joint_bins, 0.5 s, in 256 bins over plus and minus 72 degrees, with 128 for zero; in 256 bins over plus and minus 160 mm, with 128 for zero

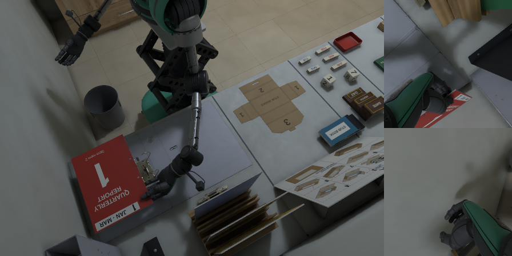R joints -12 43 -20 120 -22 -18 -164, 478 -159 914, 71 65 25, 56 -33 -76, 30, tips 15 24 124, 21 70 125, 4 70 125, -12 70 121, -27 72 109. L joints 6 18 53 85 60 -66 116, 458 609 888, 99 -5 12, -12 -3 99, 0, tips 15 -41 124, 21 -52 125, 4 -52 125, -13 -51 120, -27 -49 108. Torso joints 287. Base. Camera 406 918 1824, -22 -42 -88, -84 54 -5

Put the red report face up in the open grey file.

128 128 128 128 128 128 128 81 128 128 128 128 128 128 128 128 128 128 128 128 128 128 128 126 127 129 125 129 130 123 0 128 128 128 129 128 128 128 128 128 128 125 129 129 128 128 128 128 128 128
